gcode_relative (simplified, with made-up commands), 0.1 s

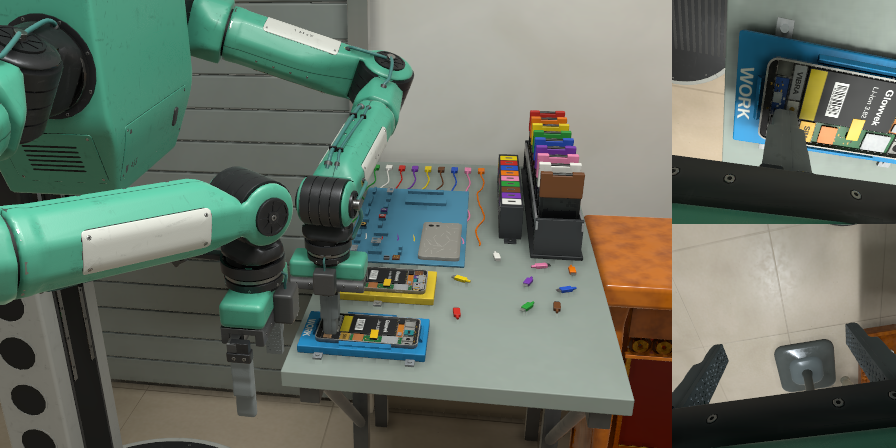R 394 -360 149, 0 0 -100, 0 100 0, 110. L 415 -64 32, -1 1 -100, 100 0 -1, 0. Base. Camera 626 -1063 666, -18 89 -41, 98 18 -3

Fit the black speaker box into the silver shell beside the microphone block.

T2 G91 G1 X0.0 Y0.3 Z3.4
